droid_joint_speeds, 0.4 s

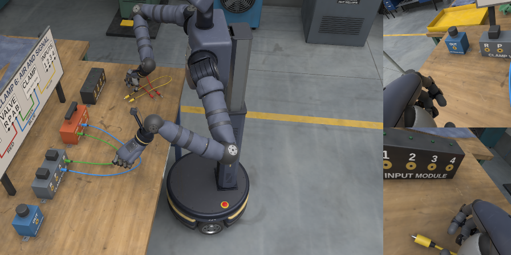R joints 80 35 -122 126 -148 93 -18, 421 -165 41, 18 17 -97, 61 -79 -3, 12, tips 17 28 106, 17 66 107, 6 43 74, -10 41 66, -22 39 59. L joints -24 54 44 127 52 -84 46, 401 480 217, 14 -19 -97, -82 -57 -1, 14, tips 17 -26 106, 17 -68 108, 6 -44 74, -10 -40 66, -22 -39 59. Torso joints 787. Base. Camera 218 1435 1366, -5 -70 -72, -100 8 0

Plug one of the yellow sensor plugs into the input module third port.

[-0.05, 0.04, 0.05, -0.30, 0.08, -0.56, -0.28, 0.88, 0.000, -0.001, 0.003, 0.000, 0.001, 0.003, 0.000, 0.000, 0.000, 0.000, -0.003, 0.000, 0.000, 0.000, 0.000, 0.00, 0.00, 0.00, 0.00, 0.00, 0.00, 0.00, 0.85, 0.000, 0.000, 0.000, 0.000, 0.000, 0.000, 0.000, 0.000, 0.000, 0.000, 0.000, 0.000, 0.000, 0.000, 0.000, 0.000, 0.000, 0.000, 0.000]
